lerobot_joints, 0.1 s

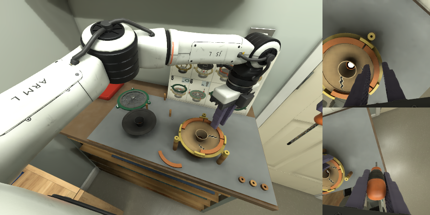R joints 141 51 -117 98 -58 101 71, 416 -286 292, 0 0 -100, -48 -88 0, 29. L joints 102 -11 -100 58 -74 86 -70, 475 -108 114, 0 0 -100, 67 -75 0, 26. Torso joints 385. Base. Head 15 45. Camera 149 21 476, 68 18 -71, 26 -97 0
{"right_j1.pos": 140.8, "right_j2.pos": 51.1, "right_j3.pos": -116.6, "right_j4.pos": 98.1, "right_j5.pos": -58.4, "right_j6.pos": 100.8, "right_j7.pos": 71.1, "right_grip.pos": 23, "left_j1.pos": 101.8, "left_j2.pos": -11.2, "left_j3.pos": -99.7, "left_j4.pos": 58.2, "left_j5.pos": -73.8, "left_j6.pos": 86.3, "left_j7.pos": -70.4, "left_grip.pos": 20, "t1.pos": 384.9, "forward.pos": 0.0, "left.pos": 0.0, "turn_left.pos": 0.0, "pan.pos": 15.1, "tilt.pos": 45.0}

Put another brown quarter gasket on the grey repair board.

{"right_j1.pos": 140.8, "right_j2.pos": 51.1, "right_j3.pos": -116.6, "right_j4.pos": 98.1, "right_j5.pos": -58.4, "right_j6.pos": 100.8, "right_j7.pos": 71.1, "right_grip.pos": 15, "left_j1.pos": 100.5, "left_j2.pos": -11.1, "left_j3.pos": -100.5, "left_j4.pos": 58.7, "left_j5.pos": -74.6, "left_j6.pos": 84.9, "left_j7.pos": -70.0, "left_grip.pos": 20, "t1.pos": 385.0, "forward.pos": 0.0, "left.pos": 0.0, "turn_left.pos": 0.0, "pan.pos": 15.1, "tilt.pos": 45.0}
